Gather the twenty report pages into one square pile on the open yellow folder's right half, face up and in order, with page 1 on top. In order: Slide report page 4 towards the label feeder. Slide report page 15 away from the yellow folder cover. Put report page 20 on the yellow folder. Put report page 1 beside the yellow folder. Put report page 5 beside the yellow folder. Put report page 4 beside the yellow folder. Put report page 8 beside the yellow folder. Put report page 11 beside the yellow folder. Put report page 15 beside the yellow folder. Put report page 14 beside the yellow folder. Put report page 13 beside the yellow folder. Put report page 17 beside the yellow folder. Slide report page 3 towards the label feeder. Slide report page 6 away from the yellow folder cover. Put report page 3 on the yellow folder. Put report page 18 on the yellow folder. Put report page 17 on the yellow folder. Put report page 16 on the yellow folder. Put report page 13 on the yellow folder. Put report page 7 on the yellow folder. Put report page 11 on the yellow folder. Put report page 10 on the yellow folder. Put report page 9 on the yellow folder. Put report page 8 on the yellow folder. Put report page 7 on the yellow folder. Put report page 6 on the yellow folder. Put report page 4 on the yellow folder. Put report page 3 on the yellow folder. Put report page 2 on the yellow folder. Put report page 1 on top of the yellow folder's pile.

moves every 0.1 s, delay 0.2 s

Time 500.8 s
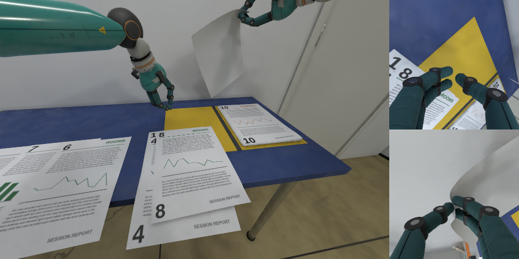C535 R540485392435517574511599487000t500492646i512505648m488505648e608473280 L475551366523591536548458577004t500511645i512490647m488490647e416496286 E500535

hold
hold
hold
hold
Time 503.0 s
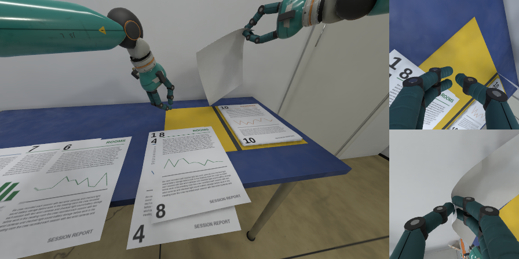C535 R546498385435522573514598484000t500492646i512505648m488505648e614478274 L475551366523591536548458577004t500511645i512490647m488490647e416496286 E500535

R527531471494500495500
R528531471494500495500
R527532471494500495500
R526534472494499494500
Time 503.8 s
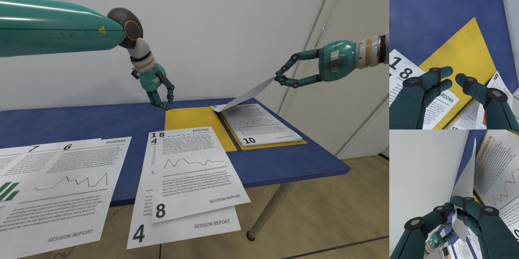C535 R570528359440544567530590467000t500492646i512505648m488505648e630478254 L475551366523591536548458577004t500511645i512490647m488490647e416496286 E500535

R520542482493500493500
R517541485493500494500
R515540487493500494500
R513536489493500494500
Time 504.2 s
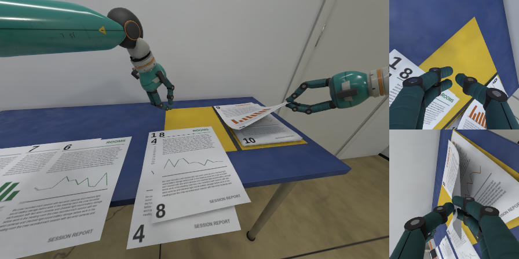C535 R580546350445556562537583459000t500492646i512505648m488505648e632481249 L475551366523591536548458577004t500511645i512490647m488490647e416496286 E500535

R511529492494500495500
R505517496497500497500e497500505
R502506498
hold
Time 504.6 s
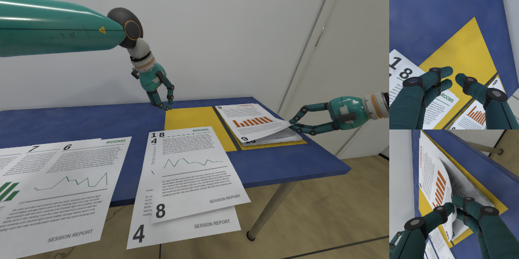C535 R585562345449566556544575451000t500492646i512505648m488505648e631485250 L475551366523591536548458577004t500511645i512490647m488490647e416496286 E500535

hold
hold
hold
R502502498
R504503496t500506498
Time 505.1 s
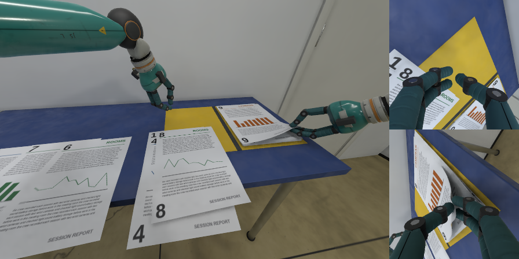C535 R586564344450567555545575451000t500492646i512505648m488505648e631484251 L475551366523591536548458577004t500511645i512490647m488490647e416496286 E500535

R504502497t500503498i500498498m500498498
Rt500497499i500505499m500504499
Rt500493499i500509499m500508499
Rt500493499i500510499m500509499
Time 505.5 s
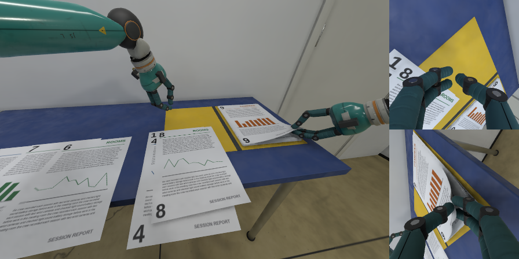C535 R587565343450567556545575451000t500491646i512505647m488506647e631485250 L475551366523591536548458577004t500511645i512490647m488490647e416496286 E500535

Rt500495500i500507500
Rm500503500
hold
R501499498
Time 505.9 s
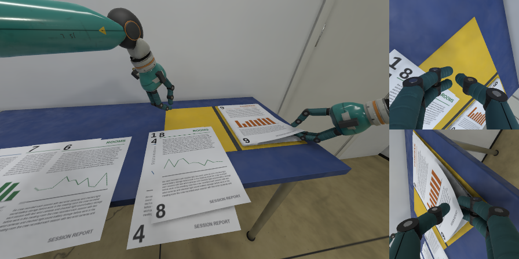C535 R587565343450567555545575451013t500485645i512514646m488514646e631485249 L475551366523591536548458577004t500511645i512490647m488490647e416496286 E500535

R511498487
R523496475501500501500t500498500i500502500m500502500
R526489471503500503500
R524482472505499504500t500498500i500502500m500502500
R522476475507498506500
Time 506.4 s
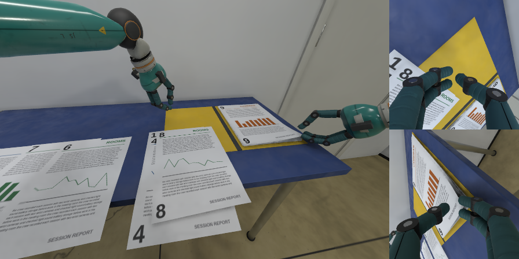C535 R592564338450566556544575451014t500484645i512515646m488515646e635484243 L475551366523591536548458577004t500511645i512490647m488490647e416496286 E500535

R519474478507498507500
R512483487505499505500
R504494497
hold
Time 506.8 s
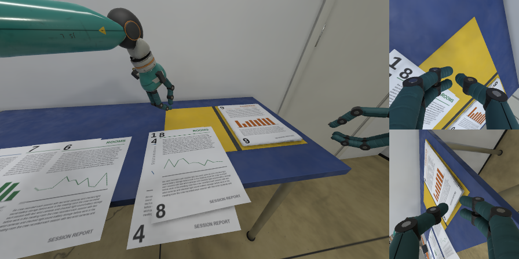C535 R602554326444557561538583459018t500482645i512517647m488517647e640481227 L475551366523591536548458577004t500511645i512490647m488490647e416496286 E500535

hold
R500500500
hold
R500500499
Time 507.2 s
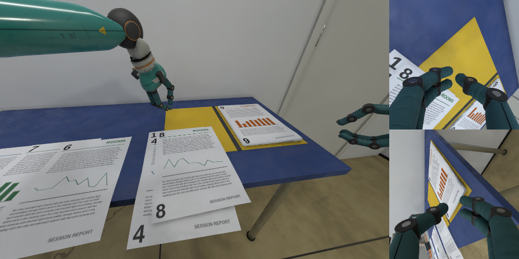C535 R603552326443554562537584460018t500482645i512517647m488517647e640482225 L475551366523591536548458577004t500511645i512490647m488490647e416496286 E500535

R500501499
hold
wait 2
R488504481501499501500t500497500i500503500m500503500 L478499491500499500500
R476508461502499502500 L457497483501497499500
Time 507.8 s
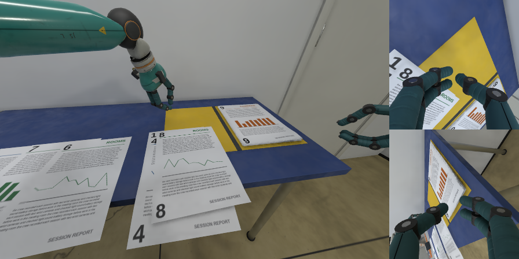C535 R603552325443554562537584460018t500482645i512517647m488517647e640482225 L475551366523591536548458577004t500511645i512490647m488490647e416496286 E500535

R472509454503498503500m500503500 L448496479501496499500
R473509454504498503500 L448497478501497499500
R474510455504498504500 L450498480501497499500
R473510455503498504500 L451497480501497500500
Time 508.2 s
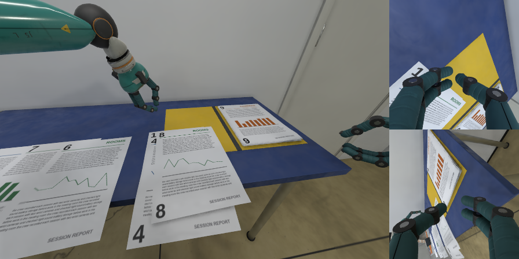C535 R595555312440551562535586463023t500480646i512519647m488519647e641482215 L460550360522590538545456578004t500511645i512490647m488490647e402496279 E500535

R473509456503498503500 L450496480501497500500
R472510457503498503500e492514465 L449497480501497499500
R468512464503498504500 L449497480501496499500
R463514474503499504500 L451497480501496499500
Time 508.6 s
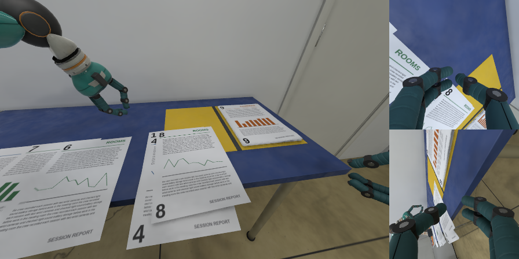C535 R583558292437545563532590469024t500479646i512520647m488520647e640488197 L438548351521589541541454579004t500511645i512490647m488490647e384493265 E500535

R457516484503499503500 L451497481501497499500
R453518492503499503500 L450497481500497499500
R452519496503500503500 L450497481500497500500
R452518497503500503500 L450497480501497500500
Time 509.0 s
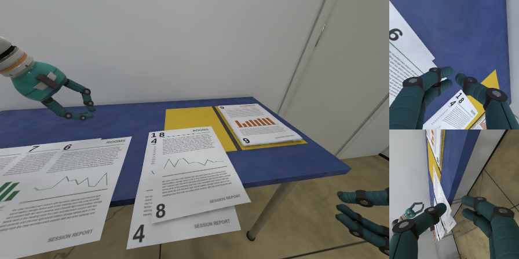C535 R566564280434538564527593474024t500479646i512520647m488520647e634500187 L415547342519588544536452580004t500511645i512490647m488490647e371487250 E500535

R454515503502500503500 L450497480501496499500
R457512510 L454497482501496499500
R461508517 L471499489
R467503521500500500500 L491500497
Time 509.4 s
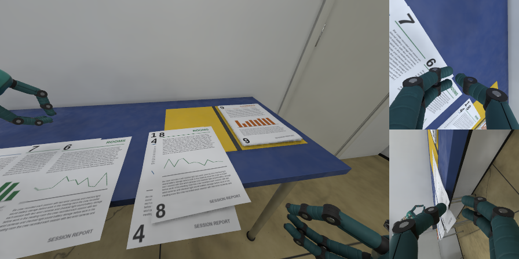C535 R545571280432531566523595478024t500479646i512520647m488520647e624517187 L393545333518587546531451581004t500511645i512490647m488490647e363477236 E500535

R474501523
R479501521
R488500512 L500500500
hold
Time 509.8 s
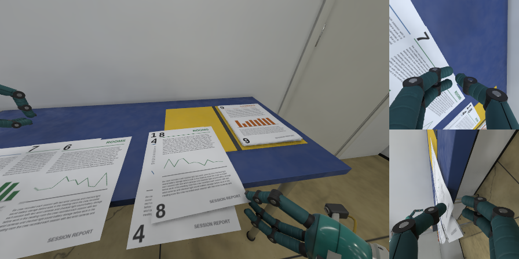C535 R530573288432531566522595479024t500479646i512520647m488520647e619527200 L386545330517587547530450581004t500511645i512490647m488490647e362474232 E500535

hold
hold
R501500500
Rt500504500i500496500m500496500
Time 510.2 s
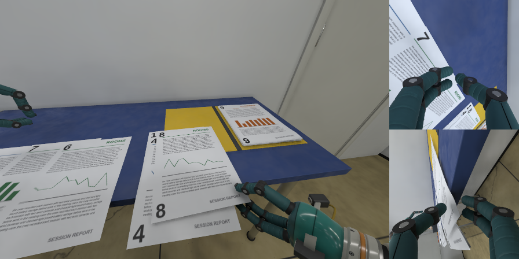C535 R527573291432531566522595479024t500479646i512520647m488520647e618528204 L386545330517587547530450582004t500511645i512490647m488490647e362474232 E500535

R501500500t500505500i500495500m500495500
Rt500505500i500495500m500495500
Rt500505500i500495500m500495500
Rt500505500i500495500m500495500
Rt500505500i500495500m500495500
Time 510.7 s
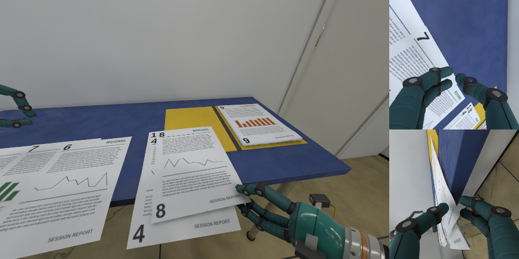C535 R527573291432531566522595478015t500484646i512516647m488516647e618528204 L386545330517587547530450582004t500511645i512490647m488490647e362474232 E500535

Rt500505500i500495500m500495500
Rt500505500i500495500m500495500
Rt500505500i500495500m500495500
Rt500505500i500495500m500495500
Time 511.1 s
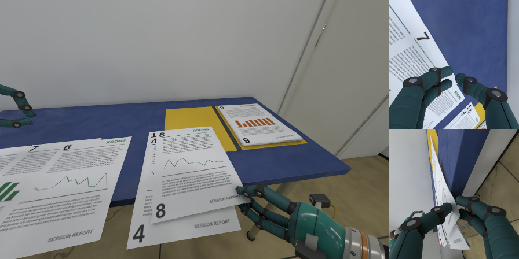C535 R527573291432531566522595478004t500489646i512510647m488510647e618528204 L386545330517587547530450582004t500511645i512490647m488490647e362474232 E500535

Rt500506500i500494500m500494500
Rt500507499i500494499m500493499
Rt500504498i500498499m500496498
Rt500508496i500495497m500493497
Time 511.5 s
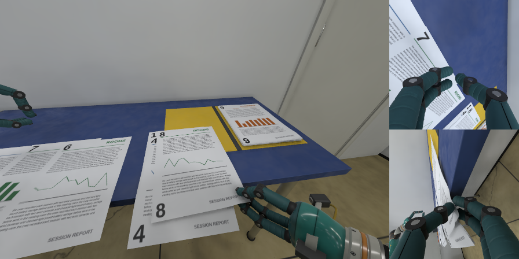C535 R527573291432531566522595479000t500492647i512506647m488507648e618528204 L386545330517587547530450582004t500511645i512490647m488490647e362474232 E500535

R500498501
R498483503498500498500t500508497i500494498
R496465505497500497500e522476531
R491455510496500496500e521472543
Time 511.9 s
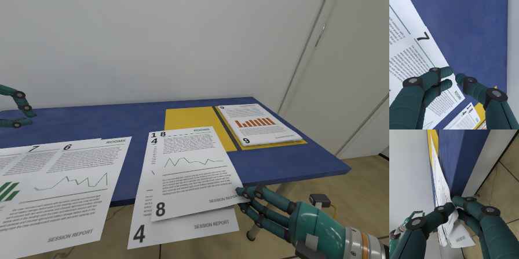C535 R527573291432531566522595479000t500493647i512505647m488506648e618528205 L386545330517587547530450582004t500511645i512490647m488490647e362474232 E500535

R485453514496500496500
R482453517
R480453519
R479453521501500501500
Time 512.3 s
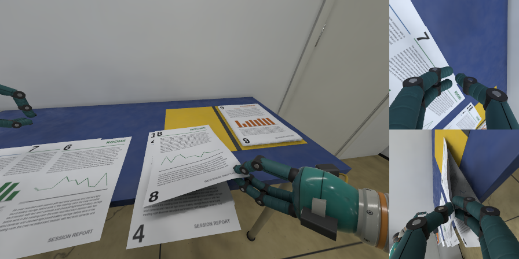C535 R523555295434538564528592473000t500493647i512506648m488506648e626517222 L386545330517587547530450582004t500511645i512490647m488490647e362474232 E500535

R480454522502500502500
R481455525503500503500
R481456528503500504500
R482456529504500504500e486490533
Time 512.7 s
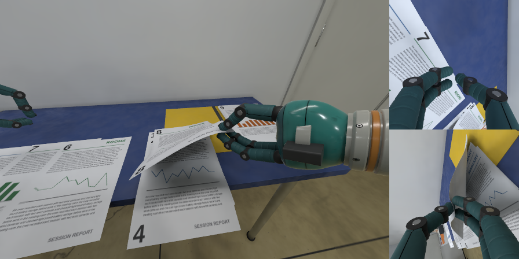C535 R515535304433537565527593474000t500493647i512506648m488506648e624510242 L386545330517587547530450582004t500511645i512490647m488490647e362474232 E500535

R484456530504500504500e486489530
R488458530504500505500
R493458531504500505500
R503459532504500504500
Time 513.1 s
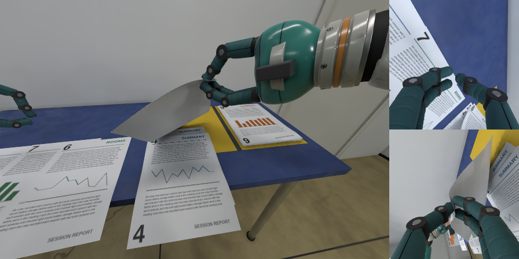C535 R507515317432530566522595479000t500493647i512506648m488506648e618505257 L386545330517587547530450582004t500511645i512490647m488490647e362474232 E500535

R512459534504500503500
R515461534503500503500
R517464535503500503500
R520474539502501502500
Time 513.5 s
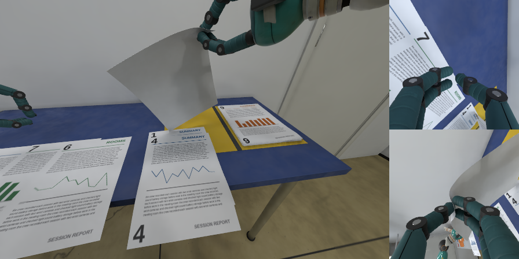C535 R507497331430522568516598485000t500493647i512506648m488506648e618493265 L386545330517587547530450582004t500511645i512490647m488490647e362474232 E500535

R523485543501502501500
R525493546501502501500
R526499547500502501500
R526501548500503500500
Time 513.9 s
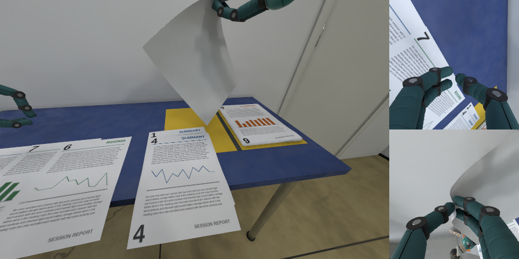C535 R516485349430518569513598487000t500493647i512506648m488506648e620480268 L386545330517587547530450582004t500511645i512490647m488490647e362474232 E500535

R525501547500503500500
R525501547500503500500
R527500548500503500500
R527500549500503500500
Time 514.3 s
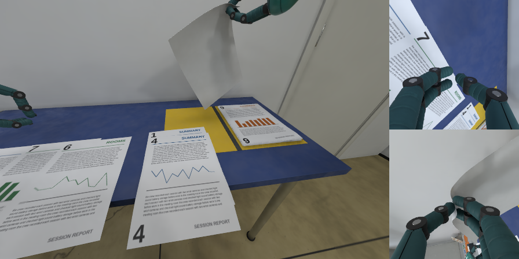C535 R527485370432517572511599487000t500493647i512506648m488506648e617468272 L386545330517587547530450582004t500511645i512490647m488490647e362474232 E500535

R526500546500503500500e467476521
R516500527500502499500
R506500509
hold
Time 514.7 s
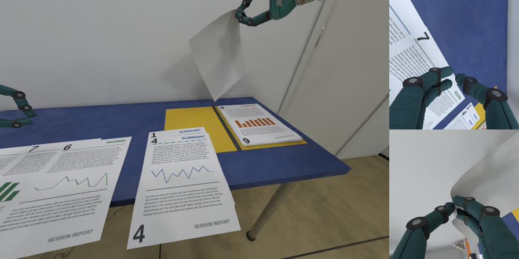C535 R538485391435517574511599487000t500493647i512506648m488506648e604454281 L386545330517587547530450582004t500511645i512490647m488490647e362474232 E500535

hold
hold
hold
hold
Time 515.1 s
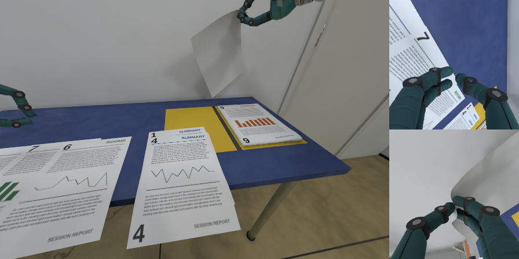C535 R540485393436517574511599487000t500493647i512506648m488506648e602453282 L386544330517587547530450582004t500511645i512490647m488490647e362474232 E500535

R500501500
hold
hold
hold
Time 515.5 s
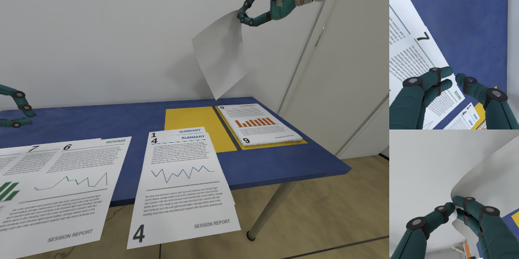C535 R540485393436517575511598487000t500493647i512506648m488506648e602453282 L386545330517587547530450582004t500511645i512490647m488490647e362474232 E500535

hold
hold
hold
hold
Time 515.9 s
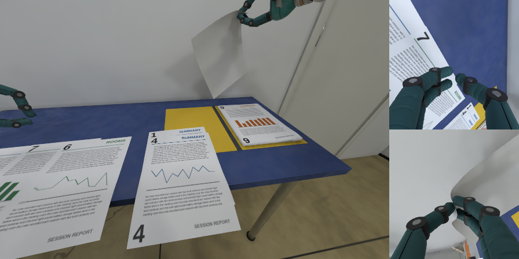C535 R540485393436517575512598487000t500493647i512506648m488506648e602453282 L386545330517587547530450582004t500511645i512490647m488490647e362474232 E500535

hold
hold
hold
hold
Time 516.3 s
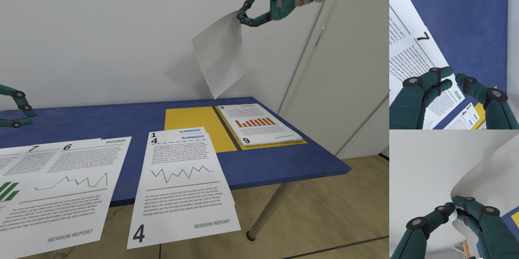C535 R540485393436517575512598487000t500493647i512506648m488506648e602453282 L386545330517587547530450582004t500511645i512490647m488490647e362474232 E500535

hold
hold
hold
hold
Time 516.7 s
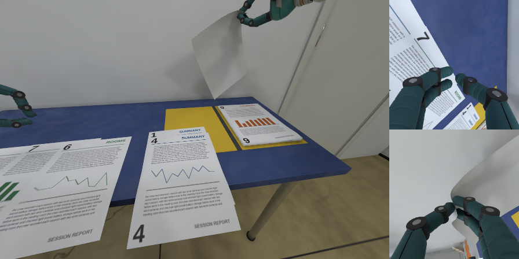C535 R540485393436517575512598487000t500493647i512506648m488506648e602453282 L386545330517587547530450582004t500511645i512490647m488490647e362474232 E500535

hold
hold
hold
hold
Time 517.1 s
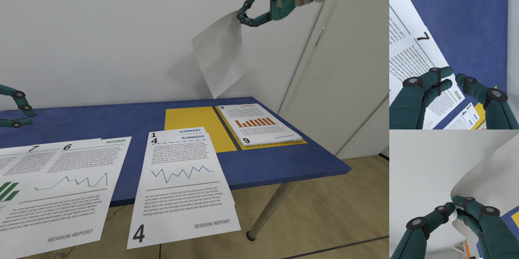C535 R540485393436517575512598487000t500493647i512506648m488506648e602453282 L386545330517587547530450582004t500511645i512490647m488490647e362474232 E500535

hold
hold
R499502498500499500500 L521502508500502500500
R500506495 L543503517499503501500
R503514493499499500500 L551503521499503501500
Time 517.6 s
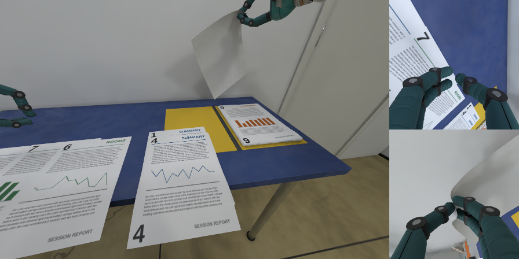C535 R540485393436517575512598487000t500493647i512506648m488506648e602453282 L386545330517587547530450582004t500511645i512490647m488490647e362474232 E500535

R507521490499498500500 L552502521499503501500
R513527483498499498500 L551503519499504501500
R519532477497499497500 L550503519499504501500
R524532473496499496500 L550503520499503500500
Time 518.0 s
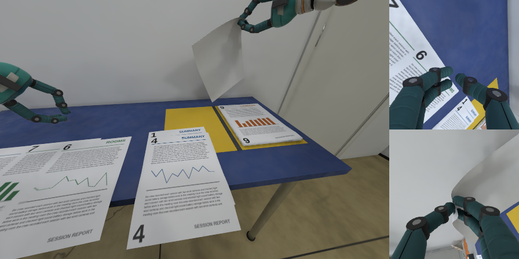C535 R541491390434518573512598486000t500493647i512506648m488506648e605456281 L406546338519588544534452581004t500511645i512490647m488490647e367483244 E500535

R527533471494500495500e521498482 L551503520499503500500
R528532470494500495500e519495481 L551503520499504501500
R528532469494500494500 L550504520499504501500
R528532470494500494500 L550503520499503501500
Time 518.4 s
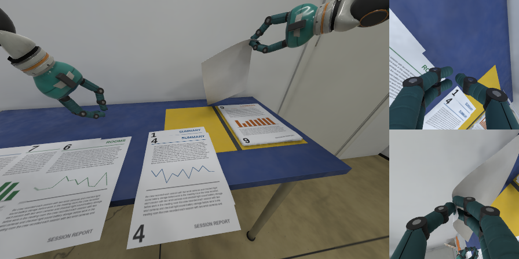C535 R551505379435527572518596480000t500493647i512506648m488506648e615458274 L428548347520589542539454580004t500511645i512490647m488490647e378492259 E500535

R528534471494499495500 L550504519499503501500
R527534473494499495500 L550503520499503501500
R526535474494500494500 L550503520499503500500
R524538474493500494500 L551503520499503500500
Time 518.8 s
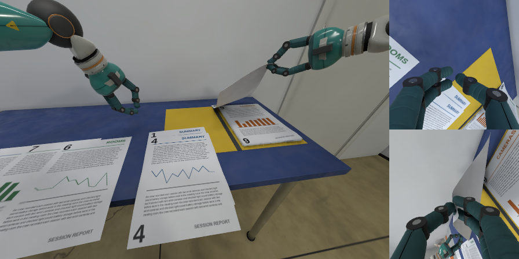C535 R564520365438538569526592472000t500493647i512505648m488506648e622458265 L451550356521590539544456578004t500511645i512490647m488490647e394496273 E500535

R523539476493500495500e504503495 L547503518499503501500
R522541479493500494500e501506500 L528501511
R521543482493500493500e499509502 L509501504
R517541485493500494500e497510505
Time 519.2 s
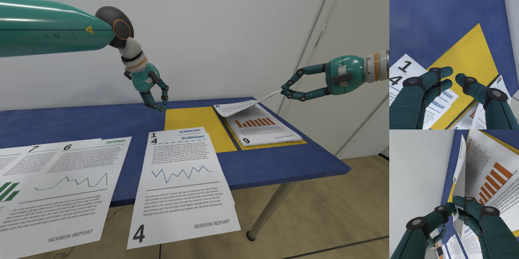C535 R575537354442550564533587463000t500493647i512505648m488506648e626460261 L473551365522591536548458577004t500511645i512490647m488490647e414497285 E500535

R514539487493500494500e495511508
R513537489493500494500e494511509
R511529493495500495500e494509508
R506517496497500497500
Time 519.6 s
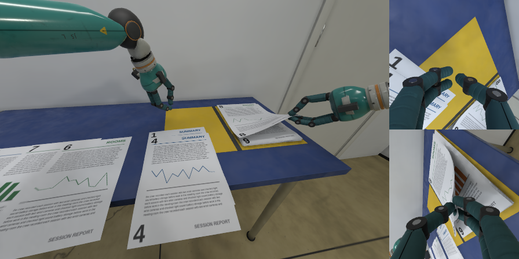C535 R583556347447561558541579454000t500493647i512505648m488506648e625464263 L475552365522591536548458577004t500511645i512490647m488490647e417497286 E500535

R501506498
hold
hold
hold
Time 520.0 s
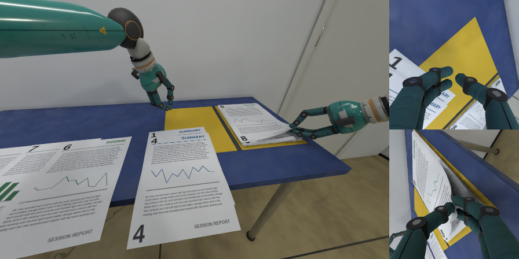C535 R586564345450567555545575451000t500493647i512505648m488506648e623467265 L475551366522591536548458577004t500511645i512490647m488490647e416497286 E500535

hold
hold
R500499500
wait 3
R493479506504500503500
R486459512507500506500
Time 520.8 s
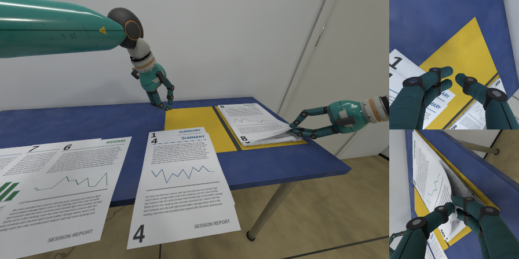C535 R586564344450567555545574451000t500493647i512505648m488506648e623467265 L475551366522591536548458577004t500511645i512490647m488490647e416497286 E500535

R482452514508500507500
R481455515508500507500
R480456519507500507500e500488499
R478458521507500507500e496489504 L500500500
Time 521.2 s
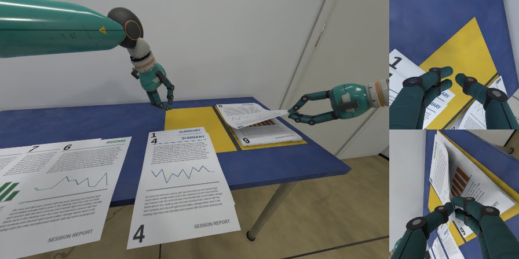C535 R581549349446558560539581457000t500493647i512505648m488506648e626462262 L475551366522591536548458577004t500511645i512490647m488490647e416497286 E500535

R476459523507499506500
R475460525506500506500
R474465526506500506500
R473466528507500506500
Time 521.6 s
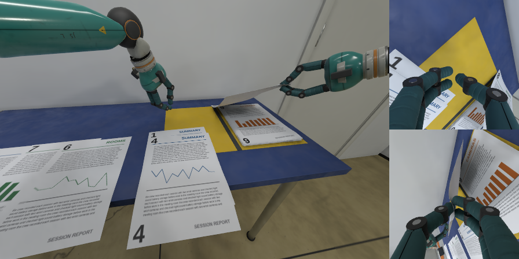C535 R571530358440546566531589466000t500493647i512505648m488506648e625458262 L475551366522591536548458577004t500511645i512490647m488490647e416496286 E500535

R473467529506500505500
R472467530506500505500
R472468530506500506500
R472468531506500506500e479500520
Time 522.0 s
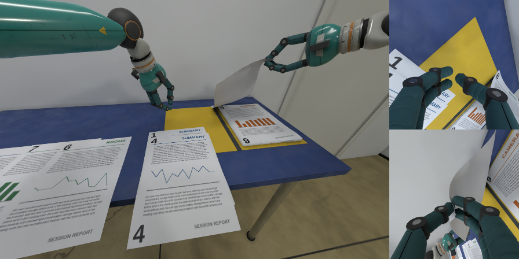C535 R559514370437534569523594475000t500493647i512505648m488506648e620458268 L475551365522591536548458577004t500511645i512490647m488490647e416497286 E500535

R473467530506501505500e477498520
R474467528505501504500
R480466522504500503500
R485469515503500503500
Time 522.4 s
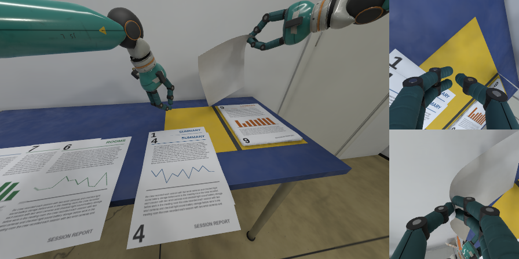C535 R546499384434523572515597483000t500493647i512505648m488506648e610457277 L475551365522591536548458577004t500511645i512490647m488490647e416497286 E500535

R491477508
R496487502500499500500
R499495499
R500502498500499500500
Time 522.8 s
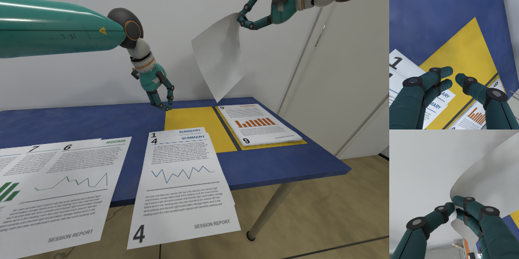C535 R539486391434517573511599487000t500493647i512505648m488506648e604454281 L475551365522591536548458577004t500511645i512490647m488490647e417497285 E500535

R502512495500499500500
R505519492500499499500
R512528486498499498500
R519533479497499497500
